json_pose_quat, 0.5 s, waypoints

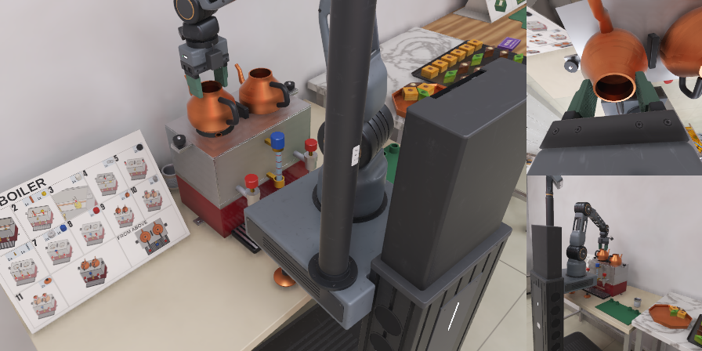R 416 109 1108, 0 -1 -100, 8 -100 1, 60. Base. Camera -422 564 1604, 63 -45 -63, -61 -79 -5
{"arm": {"position": [0.416, 0.109, 1.108], "rotation": [0.003, 0.999, 0.039, 0.000], "gripper": 0.060}, "base": [0.000, 0.000, 0.000]}

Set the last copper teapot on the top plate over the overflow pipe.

{"arm": {"position": [0.416, 0.109, 1.103], "rotation": [0.004, 0.999, 0.044, -0.018], "gripper": 0.051}, "base": [0.000, 0.000, -0.001]}
